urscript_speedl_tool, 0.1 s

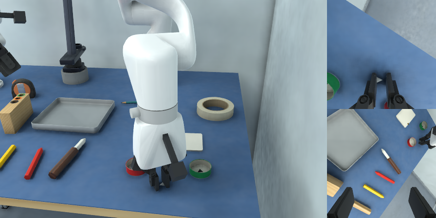R -365 240 677, 50 87 -5, 53 -35 -77, 89. L -16 429 510, 0 100 0, -93 0 -37, 17. Camera 454, -1 46 89, 100 2 0

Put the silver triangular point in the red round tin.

speedl(in_tool([-0.001, 0.000, 0.000, 0.00, 0.00, 0.00]), a=5) # right
rq_move(0) # right
speedl(in_tool([0.007, 0.043, 0.000, 0.01, 0.00, -0.71]), a=5) # left
rq_move(207) # left
